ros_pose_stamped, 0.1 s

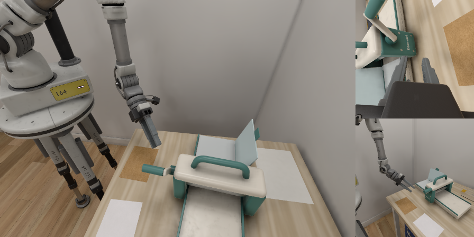R 422 254 107, 79 -7 -61, -61 -21 -77, 26. Camera 782 88 550, -61 45 -65, 60 80 -1
pose: {position: {x: 0.4222, y: 0.2542, z: 0.1069}, orientation: {x: -0.688, y: 0.576, z: -0.362, w: 0.254}}
gripper: {position: 0.0256}

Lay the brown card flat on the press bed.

pose: {position: {x: 0.4062, y: 0.2307, z: 0.0867}, orientation: {x: -0.626, y: 0.642, z: -0.359, w: 0.259}}
